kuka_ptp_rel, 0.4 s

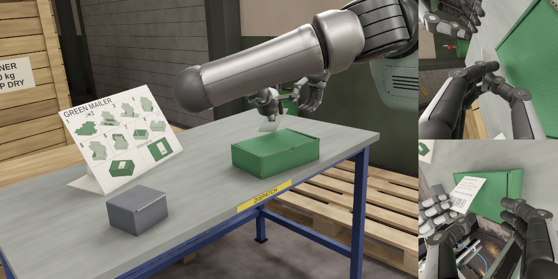R joints 106 49 -123 100 -32 27 -115, 567 -136 181, 6 64 -77, -7 -76 -64, 39, tips 0 -29 145, 23 28 147, 0 27 146, -23 28 146. L joints 67 48 -86 114 -23 -13 82, 569 -6 184, 42 -74 -52, -36 39 -85, 0, tips 0 2 143, 23 7 140, 0 -9 147, -23 -4 145. Torso joints 761. Base. Camera -346 906 541, 78 -54 -33, -59 -80 -8

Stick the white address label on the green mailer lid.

R: PTP_REL {A1 -0.63, A2 -0.78, A3 0.33, A4 -0.24, A5 0.34, A6 -0.50, A7 0.44}
R: GRIP(39.3)
L: PTP_REL {A1 -1.59, A2 0.50, A3 -0.72, A4 0.51, A5 -1.18, A6 -0.13, A7 0.91}
